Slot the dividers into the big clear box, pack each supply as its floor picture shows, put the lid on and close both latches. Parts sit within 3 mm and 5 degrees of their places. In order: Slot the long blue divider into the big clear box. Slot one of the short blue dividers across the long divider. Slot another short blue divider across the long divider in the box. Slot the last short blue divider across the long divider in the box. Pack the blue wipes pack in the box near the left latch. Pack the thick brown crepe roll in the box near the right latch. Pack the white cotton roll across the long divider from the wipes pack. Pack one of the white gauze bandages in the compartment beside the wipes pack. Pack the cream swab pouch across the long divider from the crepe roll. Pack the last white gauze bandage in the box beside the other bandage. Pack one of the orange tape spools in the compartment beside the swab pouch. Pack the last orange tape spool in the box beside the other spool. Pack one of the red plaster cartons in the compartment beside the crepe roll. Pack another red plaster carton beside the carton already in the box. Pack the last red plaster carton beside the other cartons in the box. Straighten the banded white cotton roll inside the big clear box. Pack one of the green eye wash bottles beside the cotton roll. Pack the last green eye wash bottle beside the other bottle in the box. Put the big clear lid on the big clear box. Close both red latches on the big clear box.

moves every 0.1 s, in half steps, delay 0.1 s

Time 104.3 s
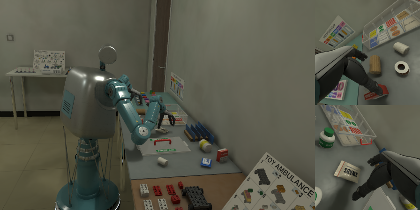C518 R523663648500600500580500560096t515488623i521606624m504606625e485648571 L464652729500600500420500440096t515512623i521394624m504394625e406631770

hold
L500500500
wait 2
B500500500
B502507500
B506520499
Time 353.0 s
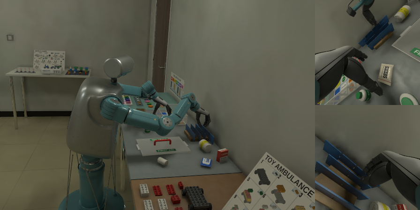C518 R584653636510600502597490520013t515533624i521561625m504561625e517633573 L515649659500600499402500480096t515512623i521394624m504394625e482628721

R500500500501500498500
hold
hold
R500514500
R500534500e496512488
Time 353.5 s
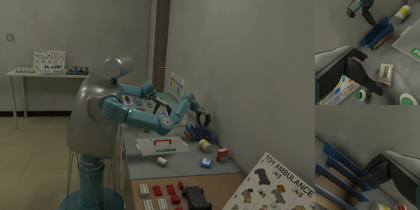C518 R584653637511599502597489520013t515533624i521561625m504561625e517633573 L515649659500600499402500480096t515512623i521394624m504394625e482628721

R498542499501500498500e496518488
R498540499
R500532500
R500526500
R500514500
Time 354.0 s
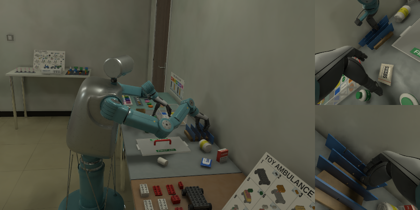C518 R584663637511599502597489520013t515533624i521561625m504561625e515638571 L515649659500600499402500480096t515512623i521394624m504394625e482628721

R500506500
hold
hold
Rt500501500i500499500m500498500
Rt500504500i500496500m500495500
Rm500495500
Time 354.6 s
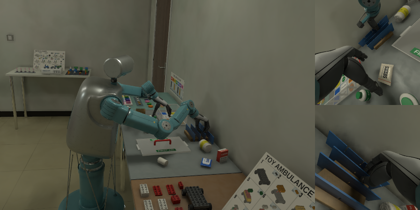C518 R584664637511599502597488520010t515534624i521560625m504559625e515638571 L515649659500600499402500480096t515512623i521394624m504394625e482628721

Rt500504500i500496500m500495500
Rt500504500i500495500m500495500
Rm500495500
Ri500495500m500499500
Ri500499499m500498499
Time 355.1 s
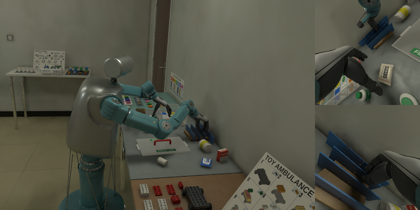C518 R584664637511599502597488520001t515538625i521554625m504553626e515638571 L515649659500600499402500480096t515512623i521394624m504394625e482628721

Rt501510497i499495498m500496498
Rt502516494i499492496m500494497
Rt502518493i499490496
Ri499489495m501492496
hold
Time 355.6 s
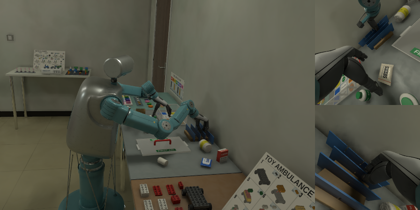C518 R584664637511599502597488520000t515540624i520553625m504553626e515638571 L515649659500600499402500480096t515512623i521394624m504394625e482628721

hold
Ri500490496
R496500499
R494500498
R492500497
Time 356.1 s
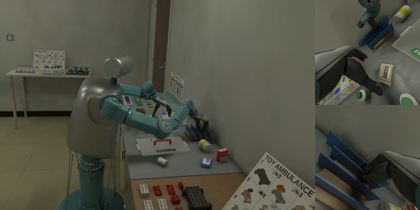C518 R583664636511599502597488520000t515540624i521552625m505553626e515638571 L515649659500600499402500480096t515512623i521394624m504394625e482628721

R491500497
R488500498
R488500498
R488500498
R488500498
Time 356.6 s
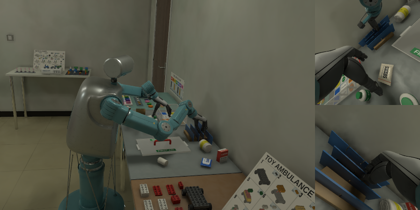C518 R581664636512599502597488520000t515540624i521553625m505552625e515640569 L515649659500600499402500480096t515512623i521394624m504394625e482628721

R488500498
R488500498
R486500497
R488500498
R489500496
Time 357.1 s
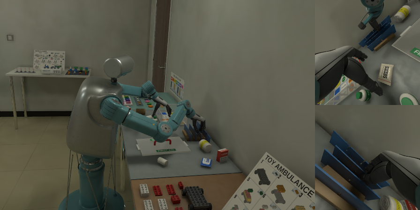C518 R578664635512599502597488520000t516540624i521553625m505552625e514641568 L515649659500600499402500480096t515512623i521394624m504394625e482628721

R491500497
hold
hold
hold
R502500501
